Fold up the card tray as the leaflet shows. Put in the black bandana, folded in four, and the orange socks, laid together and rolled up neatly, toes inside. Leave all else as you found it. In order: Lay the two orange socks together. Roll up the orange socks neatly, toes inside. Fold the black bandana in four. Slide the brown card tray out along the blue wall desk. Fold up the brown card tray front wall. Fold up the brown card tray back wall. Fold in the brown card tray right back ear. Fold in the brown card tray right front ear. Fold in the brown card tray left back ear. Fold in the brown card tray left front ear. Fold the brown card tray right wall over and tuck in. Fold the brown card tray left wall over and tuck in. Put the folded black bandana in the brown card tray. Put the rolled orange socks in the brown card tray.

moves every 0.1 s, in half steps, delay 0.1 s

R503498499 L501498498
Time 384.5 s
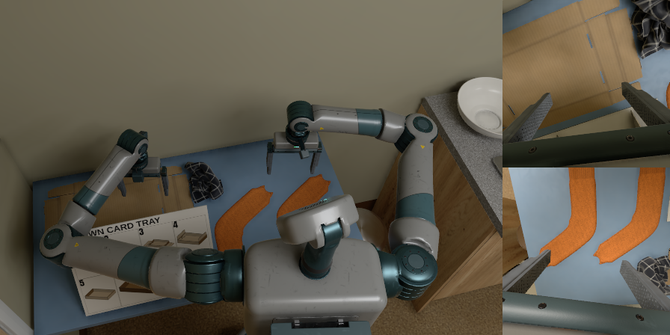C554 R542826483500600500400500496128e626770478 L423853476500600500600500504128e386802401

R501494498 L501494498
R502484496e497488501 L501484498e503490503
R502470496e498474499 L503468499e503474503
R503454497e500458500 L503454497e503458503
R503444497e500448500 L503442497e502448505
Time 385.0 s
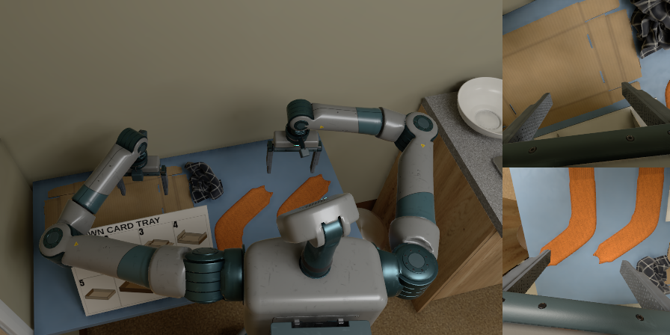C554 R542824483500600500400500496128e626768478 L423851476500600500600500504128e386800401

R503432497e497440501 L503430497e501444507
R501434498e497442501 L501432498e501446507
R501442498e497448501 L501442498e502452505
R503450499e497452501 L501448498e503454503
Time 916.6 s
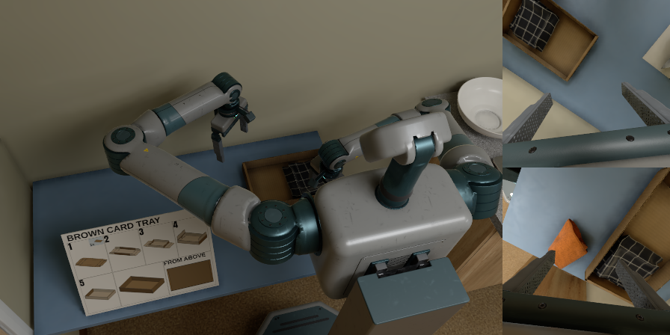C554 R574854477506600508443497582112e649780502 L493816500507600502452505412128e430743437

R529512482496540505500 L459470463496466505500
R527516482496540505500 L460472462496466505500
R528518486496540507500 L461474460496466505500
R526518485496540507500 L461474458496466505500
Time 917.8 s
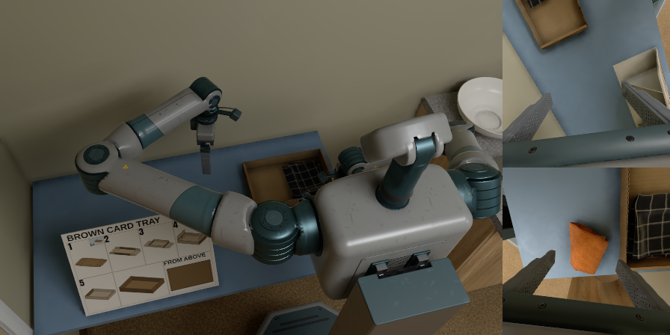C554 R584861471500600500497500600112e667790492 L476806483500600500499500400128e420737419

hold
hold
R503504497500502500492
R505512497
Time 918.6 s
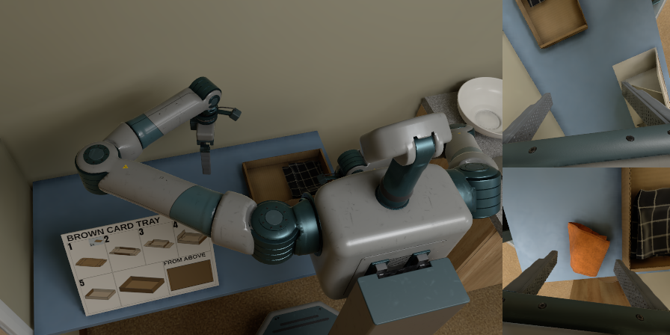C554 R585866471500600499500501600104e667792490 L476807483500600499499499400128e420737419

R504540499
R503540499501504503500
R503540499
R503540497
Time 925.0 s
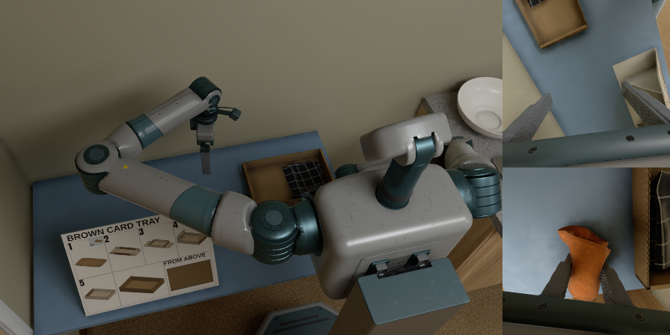C554 R585883471500600500504500600042e668799484 L476807483500600500499500400128e420737420

R503500499500500500497
hold
R503500499500500500497
hold
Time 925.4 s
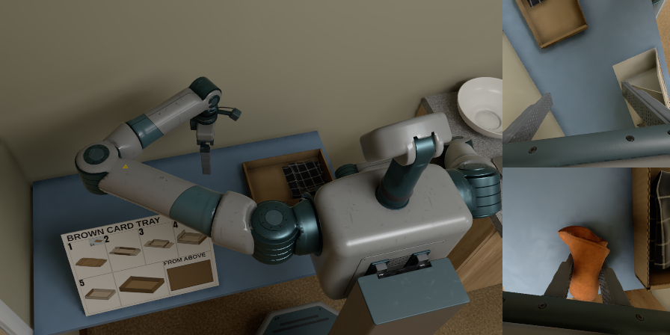C554 R585883471500600500504500600037e668799484 L476807483500600500499500400128e420737420

R501500498500500500497
hold
R501498498500500500497
hold
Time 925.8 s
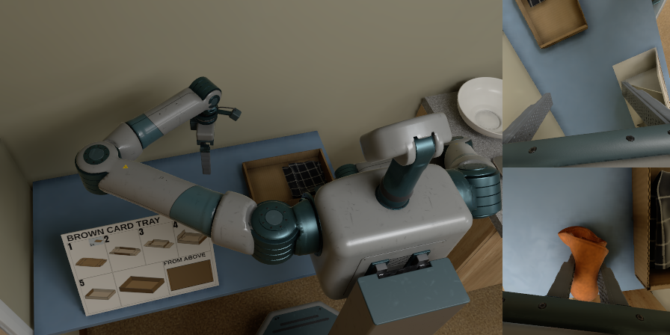C554 R585883471500600500504500600032e668799484 L476806483500600500499500400128e420737420

R502498501499500502497
hold
R503500499500500500497
hold
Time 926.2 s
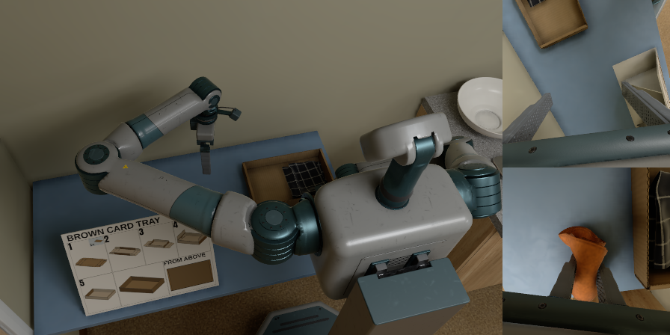C554 R585883471500600499504501600029e668799484 L476807483500600500499500400128e420737420

hold
hold
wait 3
R501490498
R501478498
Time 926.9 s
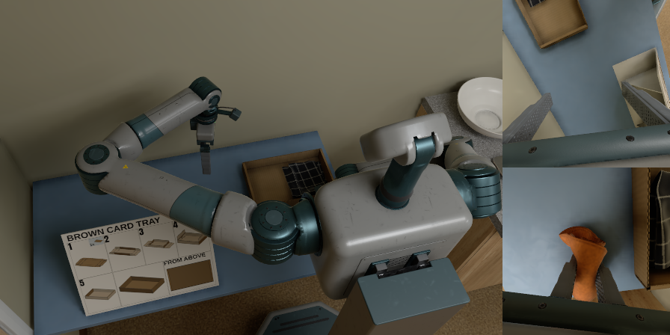C554 R585883471500600500504500600029e668799484 L476807483500600500499500400128e420737420

R500462500
R500450500500500500497e500476519
R500442500500498500496
R497436501
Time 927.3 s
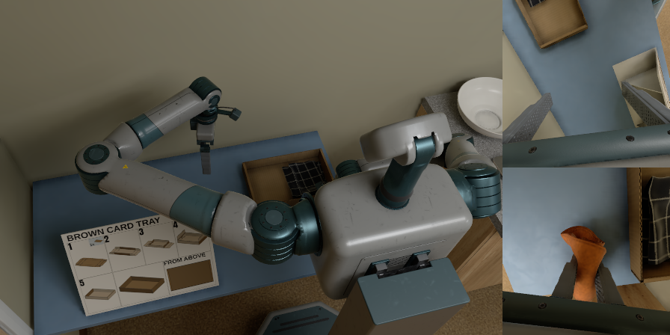C554 R585876471500600500504500600026e668797486 L476806483500600500499500400128e420737420

R489436503500496500500
R478438510500494500500
R467444512500494500500
R458454518500492500500
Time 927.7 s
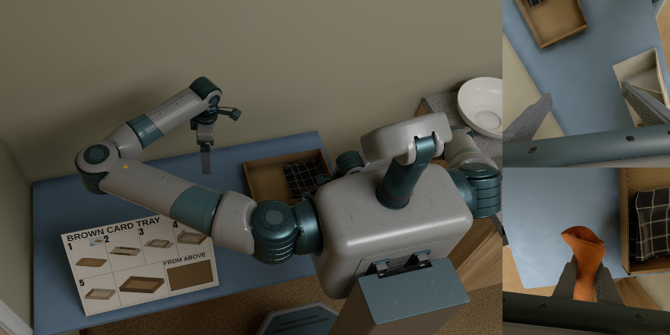C554 R582865473500600500501500600026e665792491 L476806483500600499499499400128e420736419

R451468522500492500500
R445478526500490500500
R443488527500490500500
R440490529500490500500
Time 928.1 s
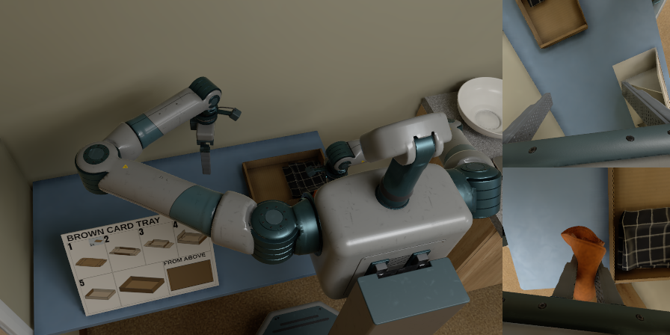C554 R574860476500600500497500600026e658790494 L476807483500600499499499400128e420736420

R442492529500492500500
R442494529500492500500
R441494531499492502500
R441494531501492503500
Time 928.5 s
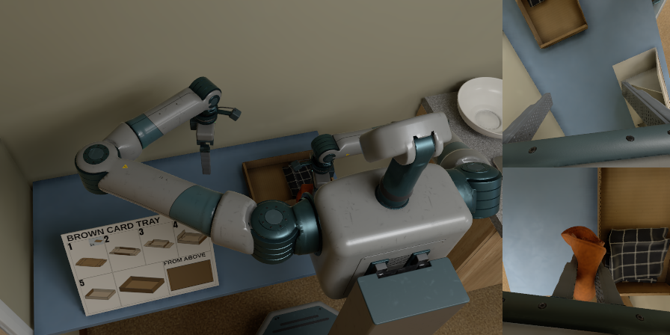C554 R563860482500600499491501600026e648789497 L476807483500600499499499400128e420736420

R443496532501492503500
R443496532502492501500
R451498526
R472498516500496500500
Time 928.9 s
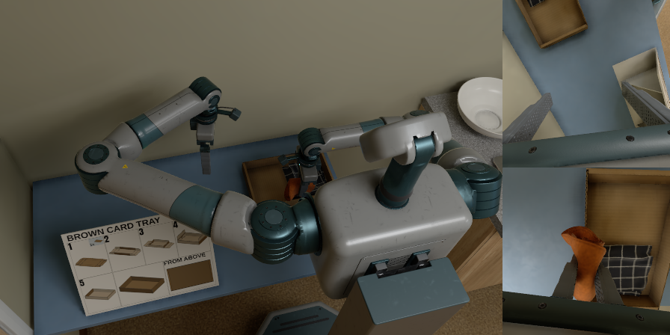C554 R553859487500600499487501599026e638788499 L476807483500600500499500400128e420736419

R490498505
hold
hold
R497498501
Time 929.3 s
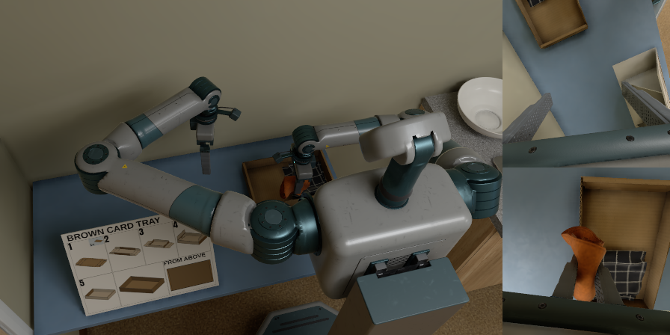C554 R550859489500600499485501599026e634787499 L476806483500600500499500400128e420736420

R490500505500498500500
R480500510
R475500513500496500500
R470500515
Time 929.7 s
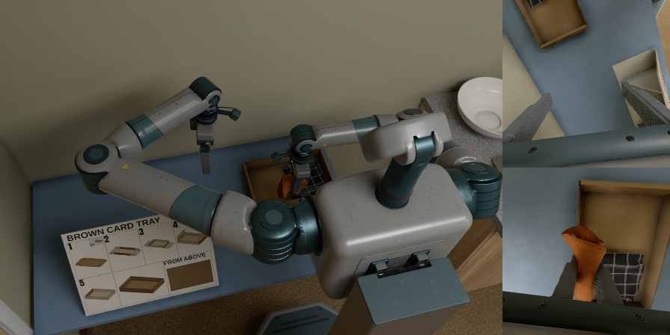C554 R548859490500600499485501599026e633787499 L476807483500600500499500400128e420736419

R469502517502494501500
R467504518502494501500
R466506520502494501500
R466508520501494503500
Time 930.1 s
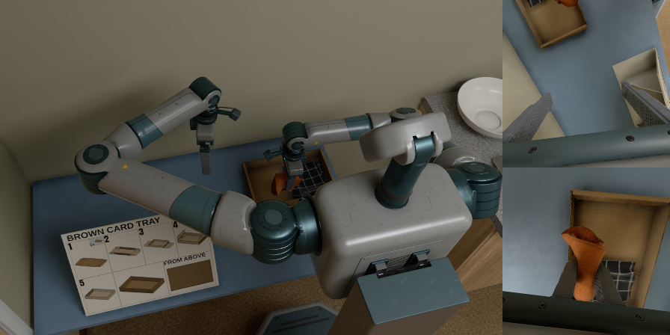C554 R542860493501600500482500598026e627786499 L476807483500600499499500400128e420736420

R467510523501494503500
R470514522502494501500
R472518520
R475524519500496500500
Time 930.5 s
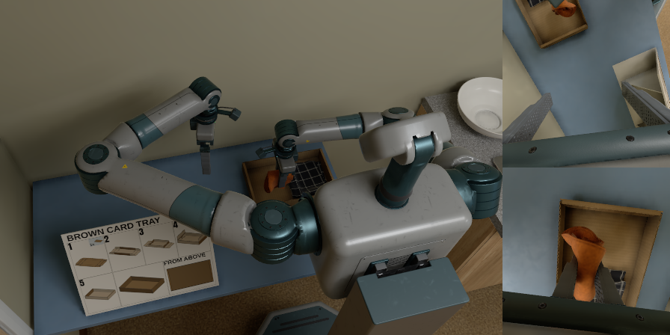C554 R535863497500600500478500598026e620785499 L476807483500600500499500400128e420736420

R480528517
R484532516499496502500
R489536513
R494538511
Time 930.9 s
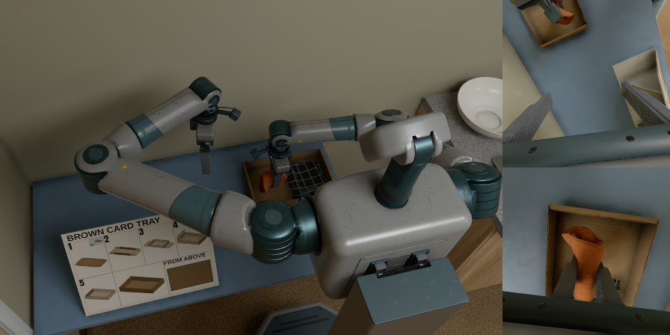C554 R532868500500600499476501597026e616786498 L476807483500600500499500400128e420736420

R497540508
R498540506502500501500
R499540504
R500536506
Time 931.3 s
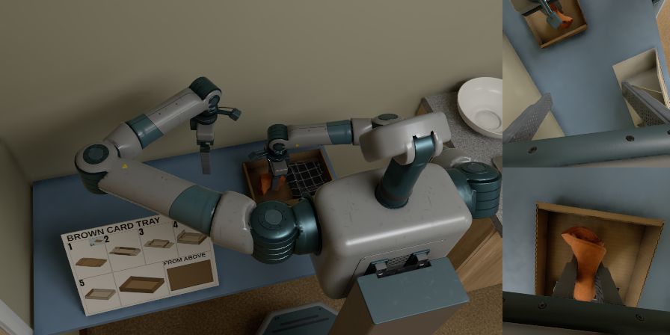C554 R531875502500600500476500597026e614789495 L476807483500600500499500400128e420736420

R501532509
R501524511
R499518508
R500510506
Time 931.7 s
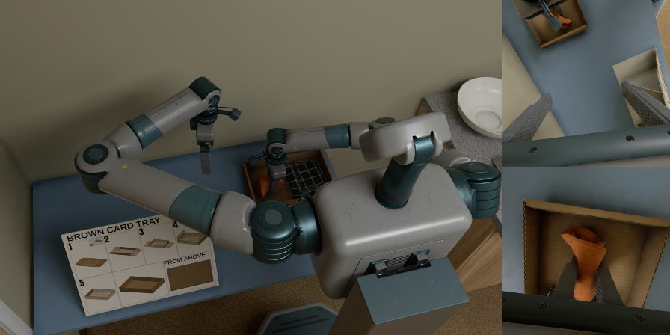C554 R531881503500600500476500597026e613791494 L476807483500600500499500400128e420736420

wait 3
R503498499
R503496499
hold
R503494499
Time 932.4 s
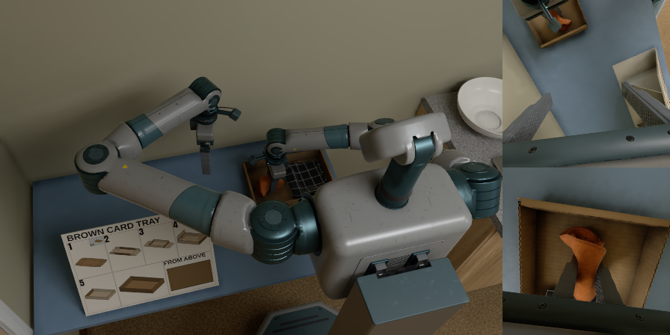C554 R530882504500600500476500597026e612791493 L476807483500600500499500400128e420736420

hold
hold
hold
hold
R501498498500500500522
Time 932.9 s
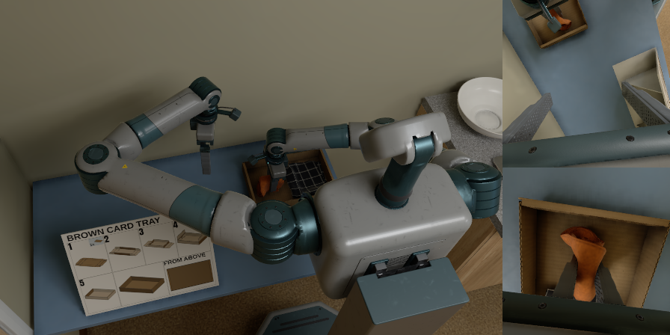C554 R530881504500600500476500597026e612791493 L476807483500600500499500400128e420736420

hold
hold
hold
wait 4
R503498499500500500524
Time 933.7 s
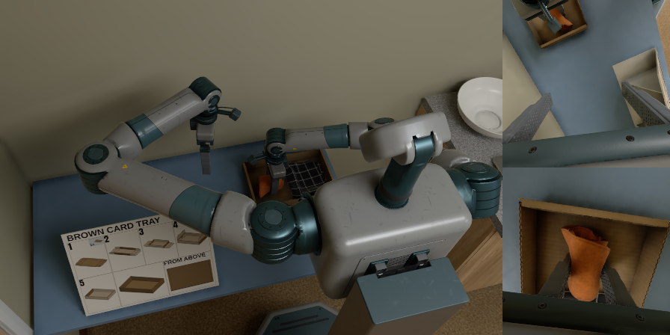C554 R530881504500600500476500597048e612791493 L476807483500600500499500400128e420736420

hold
hold
hold
hold
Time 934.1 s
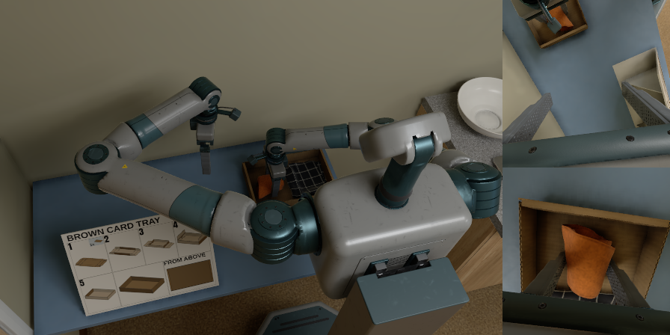C554 R530881504500600500476500597072e612791493 L476807483500600500499500400128e420736420

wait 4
R503498499502500501528
hold
hold
hold
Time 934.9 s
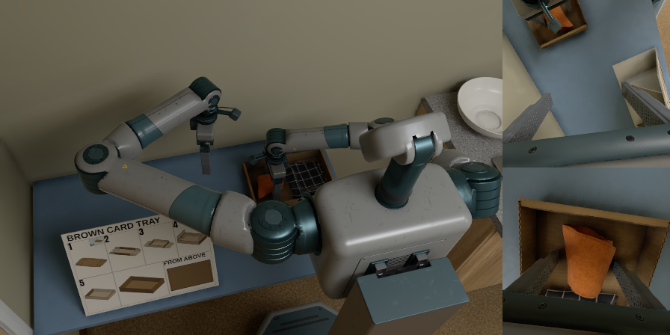C554 R530881504500600501476500597100e612791493 L476807483500600500499500400128e420736420

hold
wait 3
R503484499
R503470499
R503452499
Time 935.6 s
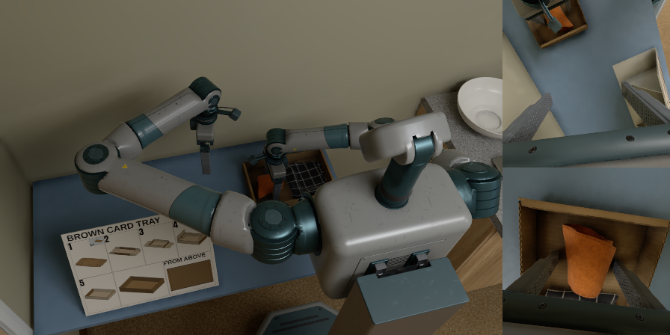C554 R530880504500600500476500597100e613790494 L476807483500600500499500400128e420736420

R503442499
R503430499
R503422497
R508418496
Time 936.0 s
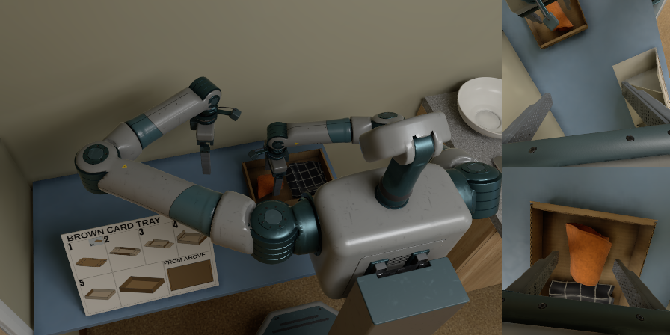C554 R530872504500600501476499597100e614787496 L476807483500600500499500400128e420736420

R513418494498498499500
R518418491
R525420489498498499500
R535426484500494500500
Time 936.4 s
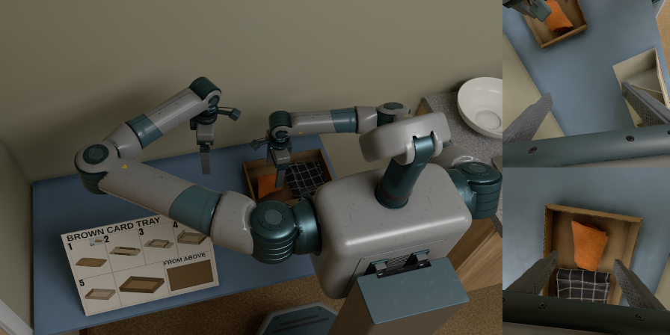C554 R532858503500600500475500597100e617781501 L476807483500600499499499400128e420736420

R546434482500490500500
R557442481500488500500
R565450481498490499500
R570456479498490499500e560488509
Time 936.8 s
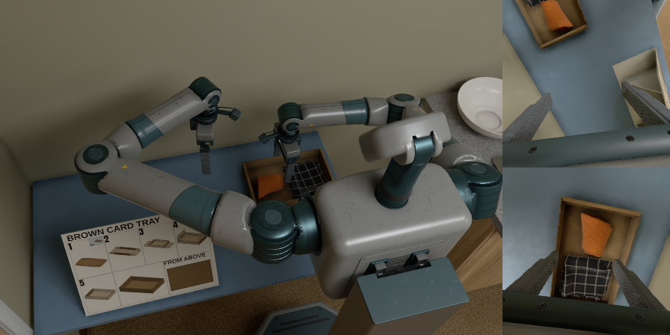C554 R538846501499600501471499596100e624775504 L476807483500600499499499400128e420736420

R572460480498490499500
R575464478499490497500
R575466478499490497500
R577468477501490498500
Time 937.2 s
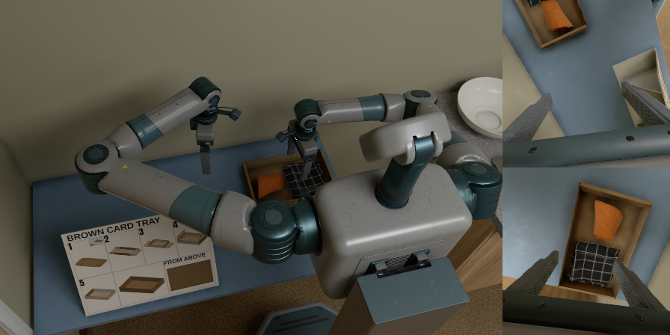C554 R550839498499600500465499594100e636773506 L476807483500600499499499400128e420736419

R577470477500490500500
R577472477498490499500
R577472477498488499500
R576472474498484499500
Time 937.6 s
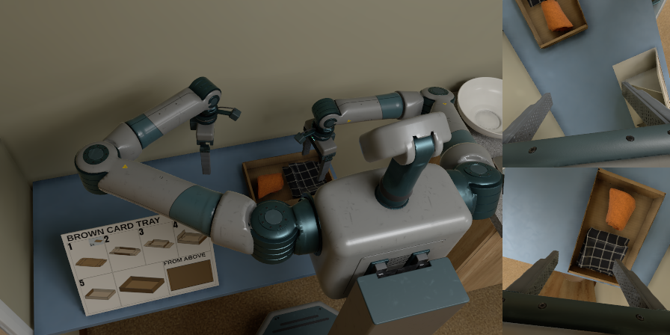C554 R563834494499600501460499591100e648770506 L476807483500600500499500400128e420736419

R576472474500482500500
R576472473500482500500
R578474473499482497500
R578476473499482497500
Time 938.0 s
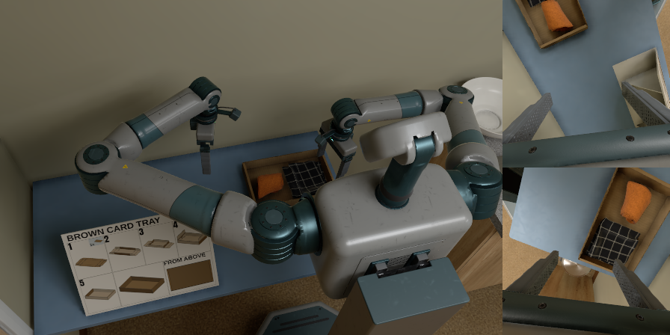C554 R576829490499600501451499587100e660767505 L476807483500600500499500400128e420736419

R576480473499482497500
R572482473498484499500
R565486475498486499500
R555488480500488500500
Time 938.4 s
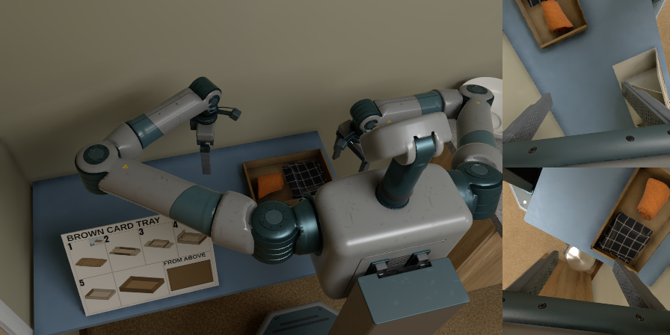C554 R589826486500600500442500581100e672763503 L476807483500600500499500400128e420736419

R543492485500490500500
R527494490
hold
hold
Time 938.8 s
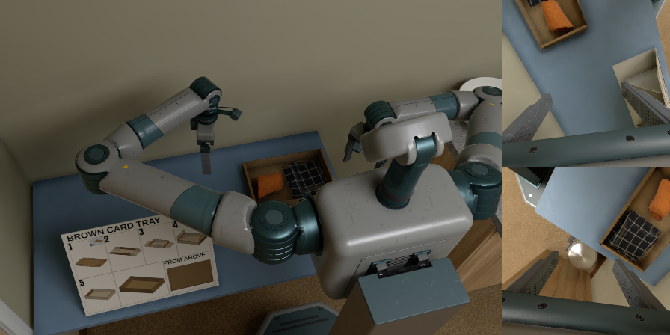C554 R597824484499600500437499577100e681761500 L476806483500600500499500400128e420736419

hold
hold
R503498497
hold
hold
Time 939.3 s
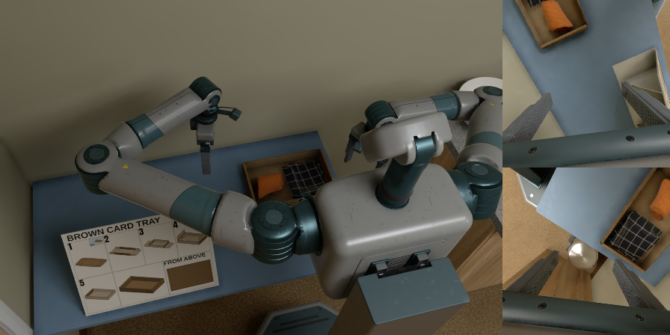C554 R597824483500600500437500577100e681761500 L476807483500600499499499400128e420736419

hold
hold
hold
hold
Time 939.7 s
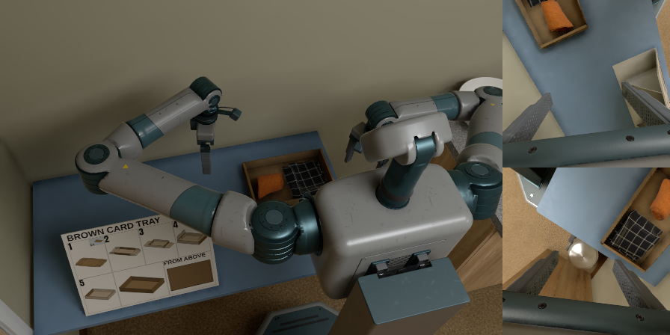C554 R598824483500600500437500577100e681761499 L476806483500600500499500400128e420736419

hold
hold
hold
hold
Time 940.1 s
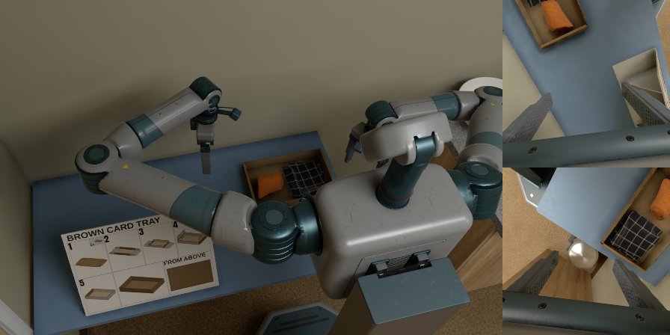C554 R598824483500600500437500577100e681761500 L476806483500600499499500400128e420736419

hold
hold
hold
hold
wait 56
done
